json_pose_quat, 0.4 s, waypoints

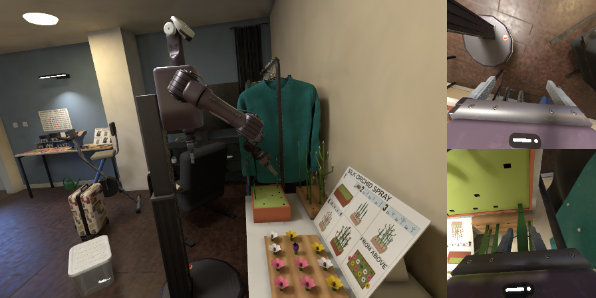R 502 11 170, 58 -13 -80, 22 98 0, 36. L 47 365 209, 0 0 -100, 0 100 0, 110. Base. Camera 101 -1103 614, 11 97 -24, 99 -14 -10
{"right": {"position": [0.502, 0.011, 0.170], "rotation": [0.311, 0.106, 0.944, -0.035], "gripper": 0.036}, "left": {"position": [0.047, 0.365, 0.209], "rotation": [0.002, 0.000, -1.000, 0.001], "gripper": 0.110}, "base": [0.000, 0.000, 0.000]}

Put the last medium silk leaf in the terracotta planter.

{"right": {"position": [0.477, -0.020, 0.193], "rotation": [0.328, 0.030, 0.944, -0.011]}, "left": {"position": [0.046, 0.365, 0.209], "rotation": [0.001, 0.000, -1.000, 0.001]}}
